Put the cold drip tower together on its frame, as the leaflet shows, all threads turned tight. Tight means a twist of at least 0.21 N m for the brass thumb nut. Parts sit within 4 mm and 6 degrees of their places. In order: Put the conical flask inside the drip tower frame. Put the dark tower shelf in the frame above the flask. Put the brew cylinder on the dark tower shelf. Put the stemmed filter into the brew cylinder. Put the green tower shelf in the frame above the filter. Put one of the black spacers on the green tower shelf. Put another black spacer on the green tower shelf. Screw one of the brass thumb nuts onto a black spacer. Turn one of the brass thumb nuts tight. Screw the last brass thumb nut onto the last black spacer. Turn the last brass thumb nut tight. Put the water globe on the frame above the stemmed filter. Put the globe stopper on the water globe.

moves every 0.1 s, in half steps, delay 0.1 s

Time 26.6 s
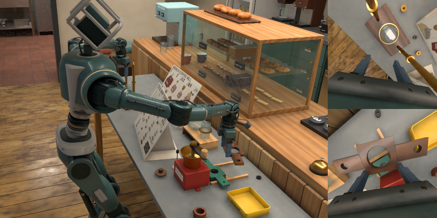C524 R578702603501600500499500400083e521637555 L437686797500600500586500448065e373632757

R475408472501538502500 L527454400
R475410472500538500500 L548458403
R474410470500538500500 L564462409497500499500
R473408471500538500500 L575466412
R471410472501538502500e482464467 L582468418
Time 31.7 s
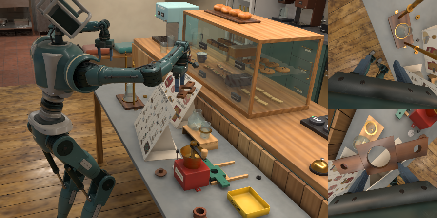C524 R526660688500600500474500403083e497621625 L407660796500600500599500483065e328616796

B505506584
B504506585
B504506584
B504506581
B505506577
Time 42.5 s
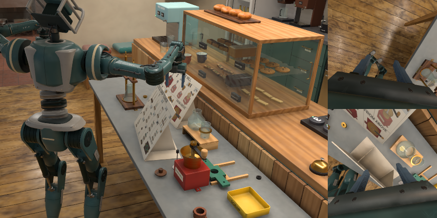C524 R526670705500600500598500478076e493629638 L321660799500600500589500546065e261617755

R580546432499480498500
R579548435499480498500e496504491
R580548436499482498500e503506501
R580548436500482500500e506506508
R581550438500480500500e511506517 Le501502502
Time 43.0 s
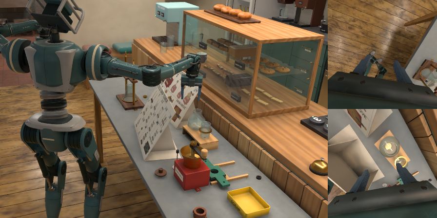C524 R547682688500600500600500495076e493630637 L321660799500600500589500546065e261617755

R578556440499480498500e518508527
R572558447499480498500e518508531
R552558461499486498500
R529550482499492498500
R511532495
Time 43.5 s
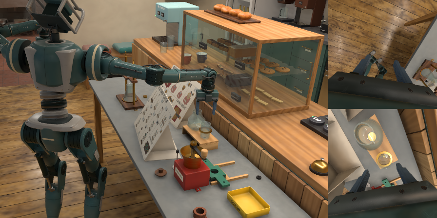C524 R564697674500600500599500510076e497632643 L321660799500600501589500546065e261617755

hold
R501500502502500499500
hold
hold
R498508501
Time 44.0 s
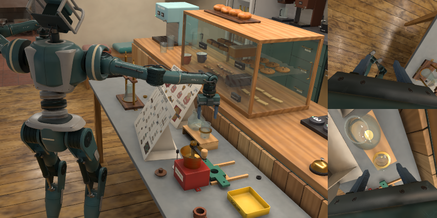C524 R565699674500600500599500511076e497632644 L321660799500600501589500546065e261617755

R498516501
R497526504
R497534504500498500500
R498536501
R500534500
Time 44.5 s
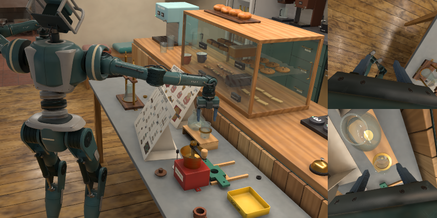C524 R564706674500600500599500512076e497633645 L321660799500600500589500546065e261617755

R500530500
R501528502
R500522500
R500516500
R500508500
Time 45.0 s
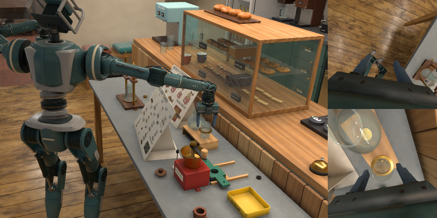C524 R564713674500600500599500512076e498635647 L321660799500600500589500546065e261617755

R500504500
hold
R500500500500500500492
hold
R500500500500500500492
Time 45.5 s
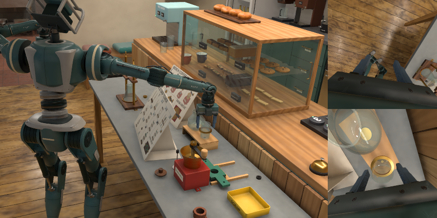C524 R564714674500600500599500512069e498635647 L321660799500600500589500546065e261617755

R500500500500500500492
R500500500500500500492
R500500500500500500492
R500500500500500500492
R500500500500500500492
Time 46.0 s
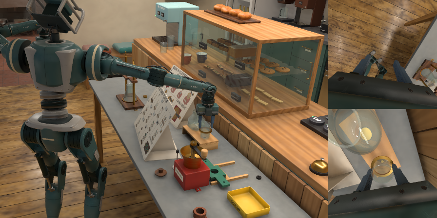C524 R564714674500600500599500512053e498635647 L321660799500600500589500546065e261617755

hold
R500500500500500500492
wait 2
R500486500
R498470501
R493448504
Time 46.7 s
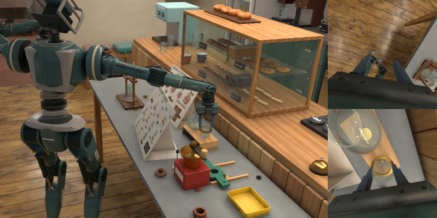C524 R564711675500600500599500512053e498634646 L321660799500600500589500546065e261617755

R485430510
R468416522500502500500
R452412534e481488465
R442416546500504500500e483494470
R437424557501504502500
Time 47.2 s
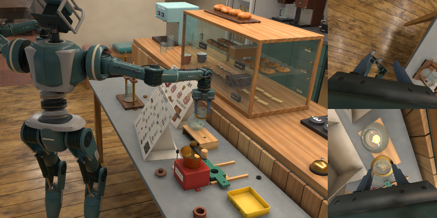C524 R555690681501600500599499510053e493631638 L321660799500600501589500546065e261617755

R438436568
R438446579501502502500
R442460591
R445472598501502502500
R450480602501504502500
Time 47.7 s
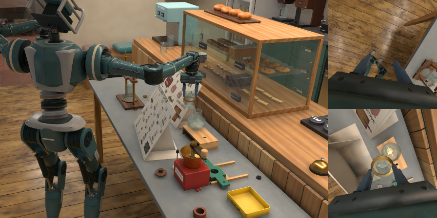C524 R540677702500600500600500508053e495629641 L321660799500600500589500546065e261617755

R451486604500504500500
R453488605
R453490605500502500500
R453490605
R451490606500504500500
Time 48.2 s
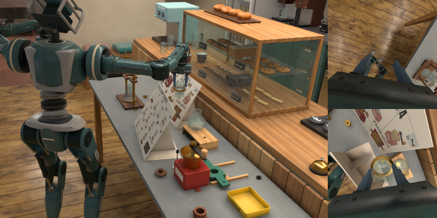C524 R527674729500600500600500506053e503629658 L321660799500600501589500546065e261617755

R451490604
R447492601500504500500
R442492600
R438492597502502499500e504494585 Le500500500
R435492594502502499500
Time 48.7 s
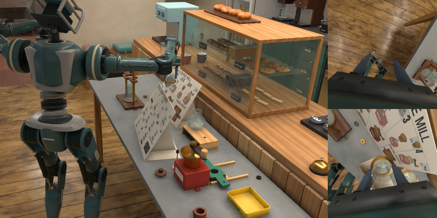C524 R513672755500600499600500503053e506629681 L321660799500600500589500546065e261617755

R431488591502504499500
R428492590
R428490590501502502500
R427492589501502502500
R427490589500504500500e468490589 Le500502500
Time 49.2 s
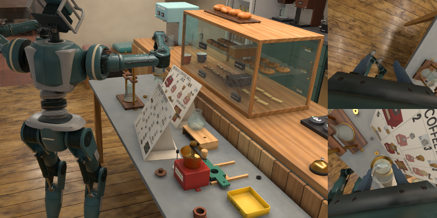C524 R495669778499600500600501500053e502628705 L321660799500600500589500546065e261617755

R427492589e460490591
R427490587502502499500e454490584
R423492584502502499500e448492585 Le498492496
R420490581502504499500e442490582
R411492572e437490577
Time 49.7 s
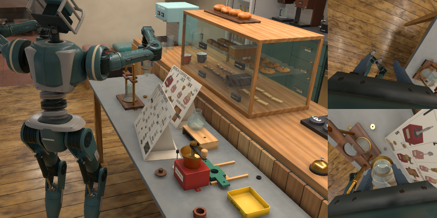C524 R475667801500600500600500497053e489625728 L321660799500600501589500546065e261616755

R407498561500502500500e437492566
R401504553500504500500
R404510545
R427526529502502499500
R460536515
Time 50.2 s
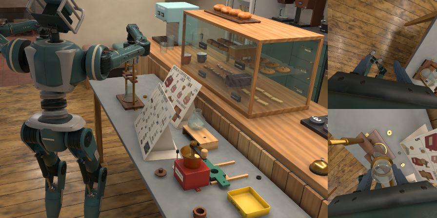C524 R451670814500600500600500495053e474626743 L321660799500600500589500546065e261616755

R487526504
R496510502
hold
hold
R502502499
R502506499
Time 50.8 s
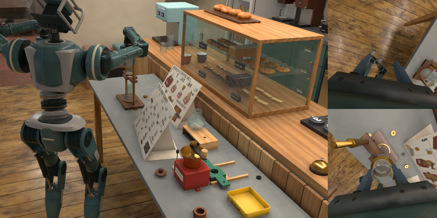C524 R449673814500600500600500495053e473627744 L321660799500600500589500546065e261616755

R502512499
R499516498499500503500
R499518498
R500516500500500500500
R500512500
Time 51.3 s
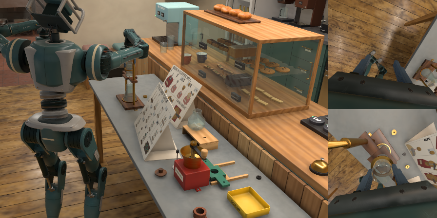C524 R450677814499600500600501494053e473630743 L321660799500600500589500546065e261617755

R500508500
hold
hold
hold
R500504500
R500512500
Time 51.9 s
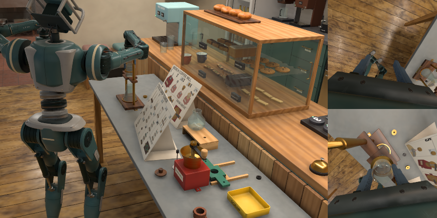C524 R450679814500600500600500495053e473630743 L321660799500600500589500546065e261617755

R500522500
R500528500
R499528498
R500524500
R500516500
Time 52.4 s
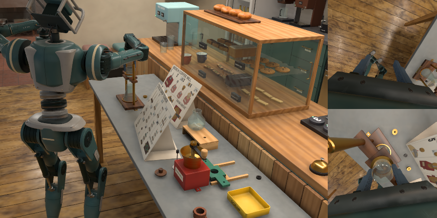C524 R450685814499600500600501494053e473633743 L321660799500600500589500546065e261617755

R500510500
R500504500
hold
R500500500
hold
R500500500500500500519
hold
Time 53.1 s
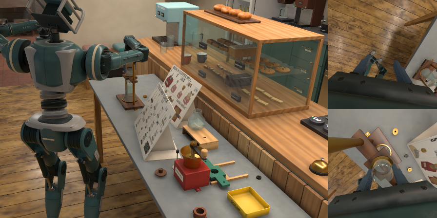C524 R450687814499600500600501494053e473634743 L321660799500600500589500546065e261616755

hold
hold
hold
hold
R500488500
R500474500
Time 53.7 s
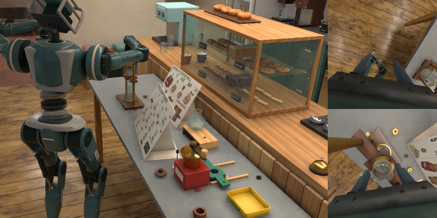C524 R450686814499600500600501494072e473634743 L321660799500600500589500546065e261617755

R500454500e502472499
R502442499500498500500
R514436497500486500500
R530442494500474500500
R547450491500468500500
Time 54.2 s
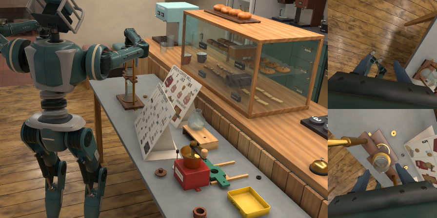C524 R453672814500600500600500504072e475627742 L321660799500600500589500546065e261616755

R557456485498464501500
R565464482498462501500
R567468478500464500500
R565474468500464500500
R559476460500464500500
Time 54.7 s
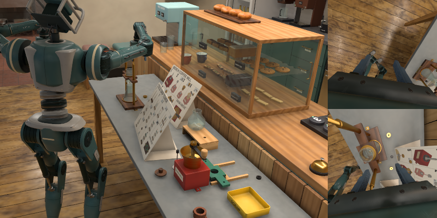C524 R469663808500600500593500536072e482623736 L321660799500600500589500546065e261616755

R553482450500464500500e545490451
R544488441500464500500
R534496432500464500500
R524498430498464501500
R517500434498466501500
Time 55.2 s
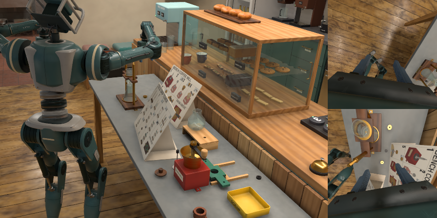C524 R479660792500600500577500564072e494623721 L321660799500600500589500546065e261616755

R512498443500472500500
R508500465500484500500
hold
hold
hold
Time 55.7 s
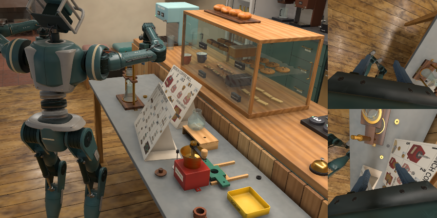C524 R481660785500600500567500574072e498624714 L321660799500600500589500546065e261616755

B500500499
B499499493
R500500500 B498497483
B496495470
B494494457
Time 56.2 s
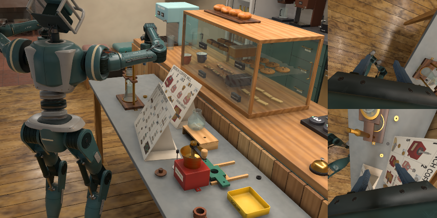C524 R486660779500600500571500571072e500624707 L327660800500600500591500542065e265616758

B493492446
B492491437
B491489430
B490489424
B489488421
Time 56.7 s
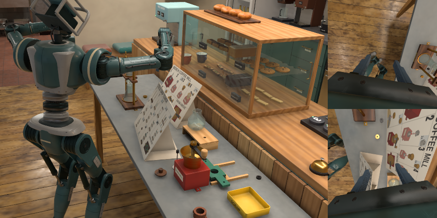C524 R510660744500600500585500552072e507624671 L360660801500600500598500520065e291616775

B489489419
B489489420
B490489424
B491489430
B492491437
